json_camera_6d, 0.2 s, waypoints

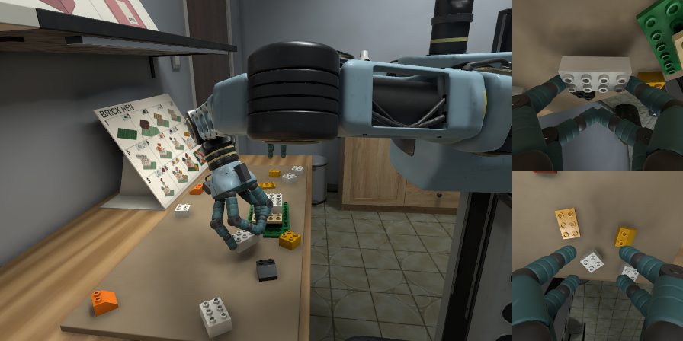R 62 -59 939, 4 95 32, 7 -32 94, 44, tips 19 -30 131, 19 30 131, -19 30 130, -19 -29 131. L -6 114 582, 39 92 -6, 70 -25 66, 56, tips 18 34 130, 19 -38 131, -19 -5 123, -19 4 123. Base. Camera 1157, -4 -95 -32
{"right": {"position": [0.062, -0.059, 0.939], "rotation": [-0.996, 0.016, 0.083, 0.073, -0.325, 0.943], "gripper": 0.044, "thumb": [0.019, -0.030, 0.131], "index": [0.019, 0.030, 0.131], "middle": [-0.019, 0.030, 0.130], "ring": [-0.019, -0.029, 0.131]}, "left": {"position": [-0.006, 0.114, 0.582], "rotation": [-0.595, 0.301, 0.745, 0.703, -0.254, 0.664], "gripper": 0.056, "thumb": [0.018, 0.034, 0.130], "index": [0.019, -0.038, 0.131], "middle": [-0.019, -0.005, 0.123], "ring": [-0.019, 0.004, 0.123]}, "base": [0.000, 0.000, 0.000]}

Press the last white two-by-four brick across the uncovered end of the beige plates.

{"right": {"position": [0.062, -0.059, 0.939], "rotation": [-0.996, 0.017, 0.083, 0.073, -0.325, 0.943], "gripper": 0.044, "thumb": [0.019, -0.030, 0.131], "index": [0.019, 0.030, 0.131], "middle": [-0.019, 0.030, 0.131], "ring": [-0.019, -0.030, 0.131]}, "left": {"position": [-0.028, 0.129, 0.564], "rotation": [-0.599, 0.306, 0.740, 0.703, -0.242, 0.669], "gripper": 0.041, "thumb": [0.019, -0.016, 0.104], "index": [0.019, 0.029, 0.083], "middle": [-0.019, 0.027, 0.095], "ring": [-0.019, -0.027, 0.095]}, "base": [0.000, 0.000, 0.000]}
